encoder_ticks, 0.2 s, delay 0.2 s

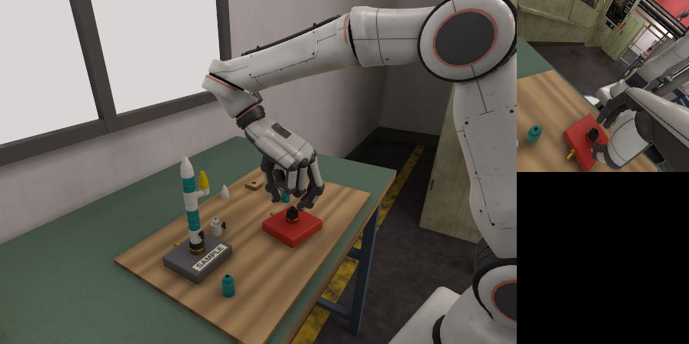R joints -16 18 90 -60 140 116, 475 73 921, -1 0 -100, -90 -44 0, 43, tips 21 34 176, 34 99 178, 9 99 178, -14 57 94, -30 56 84. Torso joints 354. Camera 34 520 1290, 70 -57 -43, -64 -77 -2
1868,2248,3073,1362,3643,3363,43,21,34,176,34,99,178,9,99,178,-14,57,94,-30,56,84,354

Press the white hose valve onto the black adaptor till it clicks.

1763,2210,3099,1258,3547,3150,43,21,34,176,34,99,178,9,98,178,-14,57,93,-30,56,84,354
